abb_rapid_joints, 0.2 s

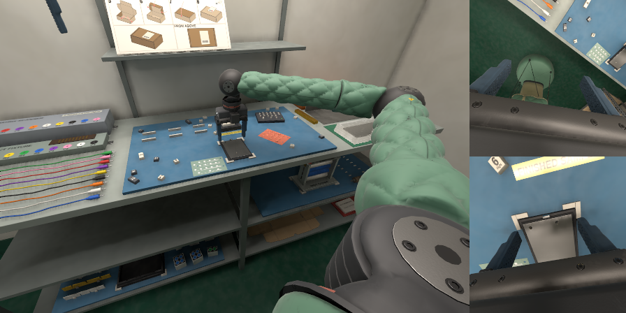R joints 90 76 -87 113 91 -93 58, 664 -487 49, 0 0 -100, -34 -94 0, 90. L joints 125 25 -87 97 -57 102 -104, 641 -27 436, 0 0 -100, 0 -100 0, 110. Torso joints 486. Base. Camera 128 -60 460, 62 -51 -60, -64 -77 0
T_ROB_R: MoveAbsJ [90.0,75.9,-86.7,113.5,90.7,-92.7,57.6], vmax, fine, tool0;
T_ROB_R: g_MoveTo 90.3;
T_ROB_L: MoveAbsJ [124.5,25.4,-87.4,97.3,-56.7,101.9,-103.6], vmax, fine, tool0;
T_ROB_L: g_MoveTo 110.0;
Set_torso [486.4];
Set_base [0.0,0.0,0.0];

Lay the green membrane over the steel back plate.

T_ROB_R: MoveAbsJ [91.6,75.4,-87.8,115.5,91.4,-92.9,49.2], vmax, fine, tool0;
T_ROB_L: MoveAbsJ [124.7,25.4,-87.5,97.3,-56.6,101.9,-103.7], vmax, fine, tool0;
Set_torso [485.2];
